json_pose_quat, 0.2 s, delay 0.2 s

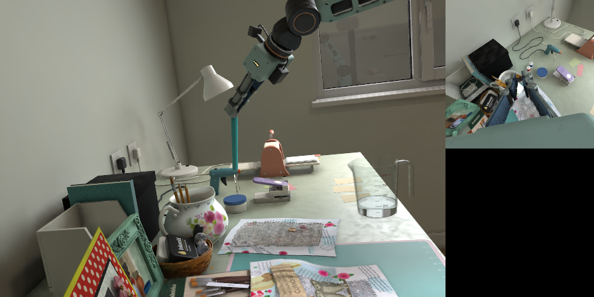R 710 -88 344, 63 -42 -66, -52 -85 5, 14. Camera 583 930 450, 16 -97 -20, -98 -14 -13
{"arm": {"position": [0.710, -0.088, 0.344], "rotation": [0.134, 0.878, -0.238, 0.392], "gripper": 0.014}}

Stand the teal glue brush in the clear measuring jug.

{"arm": {"position": [0.638, -0.100, 0.341], "rotation": [0.196, 0.829, -0.367, 0.374], "gripper": 0.000}}
